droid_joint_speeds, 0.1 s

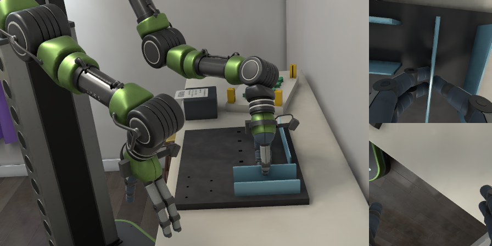R joints -8 58 18 6 -115 9, 666 -124 114, 0 0 -100, 100 0 0, 126, tips 0 -75 146, 12 74 147, -12 74 147. L joints 5 23 70 31 -67 126, 661 221 53, 0 0 -100, 73 -68 0, 0, tips 0 8 144, 12 -7 146, -12 -7 146. Torso joints 684. Base. Camera 1334 -499 656, -73 53 -42, 63 77 -11

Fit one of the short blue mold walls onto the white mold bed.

[0.00, 0.01, -0.02, 0.00, 0.01, 0.00, 0.00, 0.000, 0.000, 0.000, 0.000, 0.000, 0.000, 0.000, 0.000, 0.000, 0.00, 0.00, 0.10, -0.02, -0.09, 0.05, 1.00, 0.000, 0.000, 0.000, 0.000, 0.000, 0.000, 0.000, 0.000, 0.000, 0.000, 0.000, 0.000, 0.00]
